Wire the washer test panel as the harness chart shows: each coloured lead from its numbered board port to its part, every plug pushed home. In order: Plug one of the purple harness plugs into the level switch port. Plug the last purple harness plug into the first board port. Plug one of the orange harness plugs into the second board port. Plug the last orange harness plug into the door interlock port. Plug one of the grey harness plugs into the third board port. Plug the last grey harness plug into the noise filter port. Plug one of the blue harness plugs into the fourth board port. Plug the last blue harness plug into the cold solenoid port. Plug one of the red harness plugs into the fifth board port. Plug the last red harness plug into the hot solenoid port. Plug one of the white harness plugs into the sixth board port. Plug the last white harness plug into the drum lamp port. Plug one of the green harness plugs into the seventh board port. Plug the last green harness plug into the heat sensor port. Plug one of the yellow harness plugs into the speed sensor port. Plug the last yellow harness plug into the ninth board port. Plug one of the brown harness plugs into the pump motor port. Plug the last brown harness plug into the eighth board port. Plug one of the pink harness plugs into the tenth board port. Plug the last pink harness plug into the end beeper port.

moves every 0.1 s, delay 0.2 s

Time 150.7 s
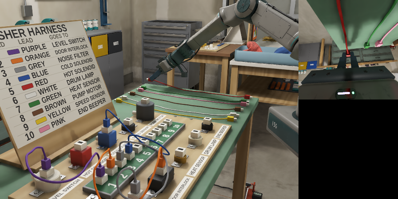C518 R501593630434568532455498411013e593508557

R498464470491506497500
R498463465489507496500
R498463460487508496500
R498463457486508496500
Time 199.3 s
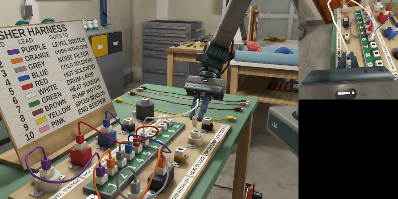C518 R532584462467569435411500545013e587465482

R501508501
R500507500
R500507499
R500507499
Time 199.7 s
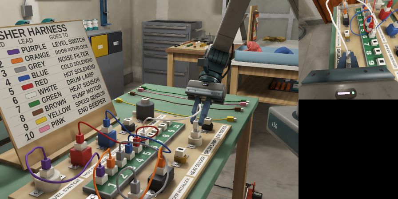C518 R532588462467569435411500545013e583467482

hold
hold
R500507498
R500510497
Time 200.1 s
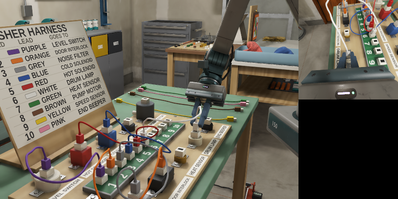C518 R532588462467568435411499545013e582468483

R499512497502499499500
R499511497
R499512497502500498500
hold
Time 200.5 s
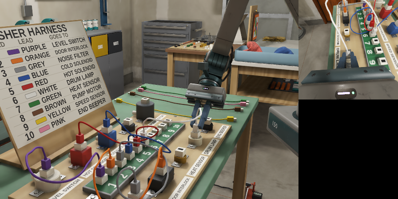C518 R532590462467568435410499544013e580469483

hold
R500506498502500499500
R500501499501500499500
R501499500
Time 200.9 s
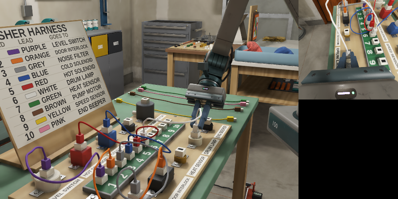C518 R532590462467568435411499545013e581469483

R501498500
hold
hold
R500503499
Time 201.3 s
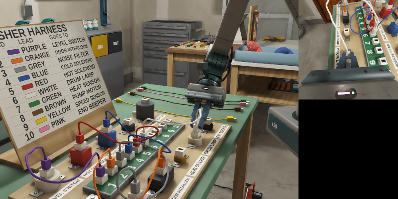C518 R532590462467569436411500545013e582468483

R500507498
hold
hold
R500505499
R500502500
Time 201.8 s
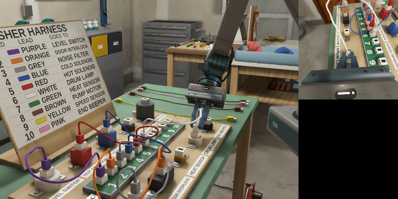C518 R532590462467568435411499545013e580469483

hold
R501502500501500499513
hold
R501502500500500500500
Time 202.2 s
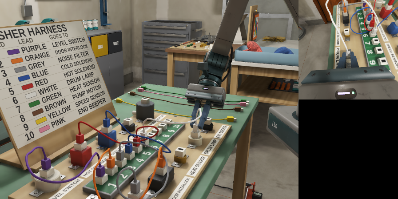C518 R532590462467569435411500545013e581469483

hold
hold
hold
R500499500
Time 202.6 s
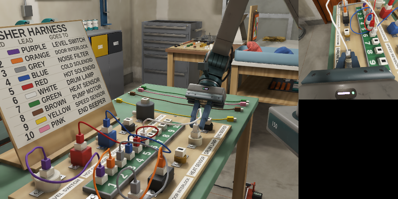C518 R533590462467568435411500545026e581469483

R500497501
R501494503
R503489507
R505483510
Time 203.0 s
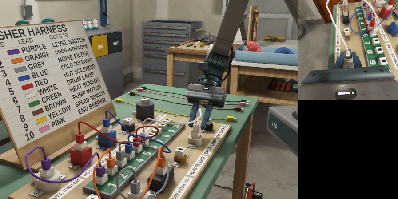C518 R533589463467569435411500545026e582468483

R506476514501500500500
R507470518502499500500
R505465522504498500500
R502462526506497500500
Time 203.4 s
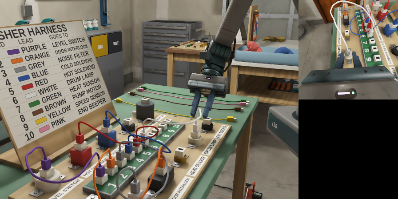C518 R535579468467570436410499544026e593462484

R499462529509496501500
R496463532512495501500
R491468536514493501500
R488475540516491501500
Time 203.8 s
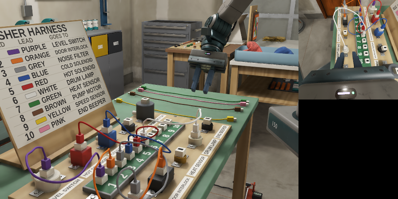C518 R535563481470577444408492539026e609457484

R485484545516490502500
R484490547515489503500
R482497549515488502500
R481502551515488502500
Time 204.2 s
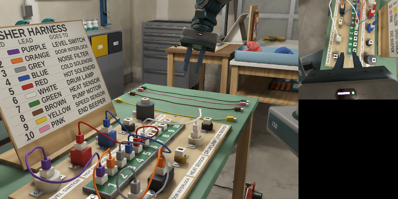C518 R530555499474587459404482523026e608457485

R481504552515487503500
R482503553515487503500
R482503553515487503500
R481503553515488503500
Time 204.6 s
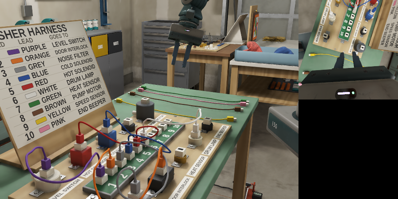C518 R522556521478594474403477500026e597461489

R481504553515488503500
R481504552515487503500
R482507552515487503500
R483510552515488503500
